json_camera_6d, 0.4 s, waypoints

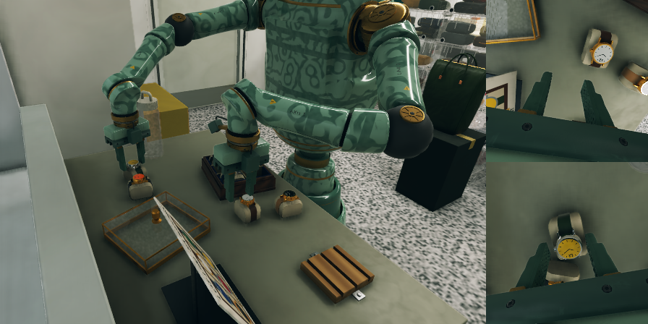R -316 1 955, -3 87 49, 67 -35 66, 49. L -7 68 747, -5 87 49, 85 -22 47, 41. Base. Camera 539, 3 -87 -49
{"right": {"position": [-0.316, 0.001, 0.955], "rotation": [-0.741, -0.351, 0.572, 0.670, -0.348, 0.656], "gripper": 0.049}, "left": {"position": [-0.007, 0.068, 0.747], "rotation": [-0.522, -0.441, 0.730, 0.851, -0.224, 0.474], "gripper": 0.041}, "base": [0.000, 0.000, 0.000]}

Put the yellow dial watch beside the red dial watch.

{"right": {"position": [-0.315, 0.001, 0.955], "rotation": [-0.741, -0.351, 0.572, 0.670, -0.347, 0.656], "gripper": 0.043}, "left": {"position": [-0.007, 0.068, 0.747], "rotation": [-0.522, -0.441, 0.730, 0.851, -0.224, 0.474], "gripper": 0.041}, "base": [0.000, 0.000, 0.000]}
